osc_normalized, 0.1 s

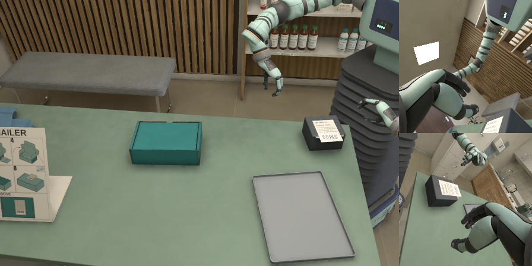R 549 -126 188, 5 -1 -100, -4 100 -1, 34, tips 12 16 105, 18 63 105, 3 63 105. L 385 148 178, 0 -79 -61, 0 61 -79, 28, tips 13 -19 104, 17 -59 105, 4 -60 105. Base. Camera 1361 642 967, -41 -63 -67, -82 57 -4

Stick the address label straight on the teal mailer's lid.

[0.003, 0.003, -0.001, 0.000, 0.000, 0.000, 0.16, 0.000, 0.000, 0.000, 0.000, 0.000, 0.000, 0.000, 0.000, 0.000, 0.003, 0.003, -0.002, 0.000, 0.000, 0.000, 0.30, 0.000, 0.000, 0.000, 0.000, 0.000, 0.000, 0.000, 0.000, 0.000, 0.027, 0.167, -0.094]
